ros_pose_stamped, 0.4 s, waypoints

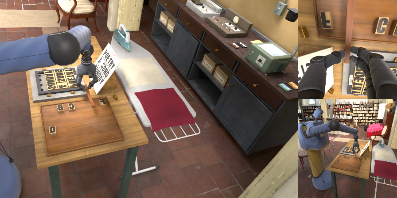R 760 -9 946, 2 1 -100, -100 -4 -2, 11, tips 0 -17 176, 15 17 178, -15 17 178. Base. Camera 506 -1172 1917, 40 65 -64, 91 -38 18
pose: {position: {x: 0.7603, y: -0.0094, z: 0.9459}, orientation: {x: -0.721, y: 0.693, z: -0.002, w: 0.012}}
gripper: {position: 0.0111}
thumb: {thumb_x: 0.0000, thumb_y: -0.0169, thumb_z: 0.1758}
index: {index_x: 0.0152, index_y: 0.0167, index_z: 0.1780}
middle: {middle_x: -0.0152, middle_y: 0.0167, middle_z: 0.1776}
base: {forward: 0.0000, left: 0.0000, turn_left: 0.000}

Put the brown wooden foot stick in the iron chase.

pose: {position: {x: 0.6647, y: 0.0733, z: 0.9458}, orientation: {x: -0.718, y: 0.696, z: 0.004, w: 0.011}}
gripper: {position: 0.0000}
thumb: {thumb_x: 0.0000, thumb_y: 0.0011, thumb_z: 0.1678}
index: {index_x: 0.0152, index_y: 0.0015, index_z: 0.1721}
middle: {middle_x: -0.0152, middle_y: 0.0039, middle_z: 0.1727}
